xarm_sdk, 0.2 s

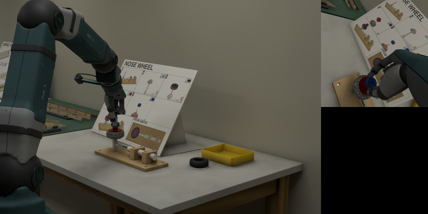R 520 331 956, 0 0 -100, 83 56 0, 7, tips 7 31 124, 23 61 126, 7 45 70. Base. Camera -364 -1057 1314, 60 78 -18, 80 -61 2
arm.set_servo_cartesian([520.2, 331.5, 956.4, 180.0, -0.1, 123.9])
arm.set_gripper_position(65)
arm.move_thumb(6.8, 30.5, 124.5)
arm.move_index(23.0, 60.7, 125.5)
arm.move_middle(7.0, 45.1, 69.9)
base.move(0.0, 0.0, 0.0)

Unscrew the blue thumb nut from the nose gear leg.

arm.set_servo_cartesian([521.0, 331.1, 955.9, 180.0, -0.1, 124.0])
arm.set_gripper_position(0)
arm.move_thumb(10.8, 52.5, 120.5)
arm.move_index(21.5, 42.4, 119.6)
arm.move_middle(7.0, 45.2, 69.2)
base.move(0.1, 0.0, 0.0)
